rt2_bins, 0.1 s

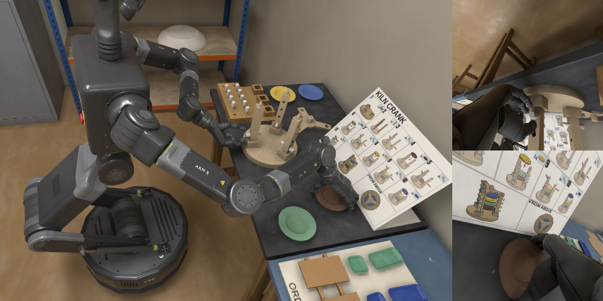R 644 -436 810, 0 0 -100, 77 -64 0, 96, tips 15 -19 119, 22 116 118, 4 115 119, -12 112 119, -28 109 99. L 431 -117 881, 98 -22 0, 11 49 86, 24, tips 15 -29 124, 23 -70 125, 7 -65 125, -10 -42 64, -22 -40 58. Base. Camera -35 -819 1669, 35 59 -73, 91 -40 11

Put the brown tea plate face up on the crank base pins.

0 128 128 131 128 128 128 0 128 128 128 127 127 128 128 128 128 128 128 128 128 128 128 125 137 132 125 139 133 197 128 128 128 128 130 128 128 128 128 128 128 128 128 128 128 128 128 128
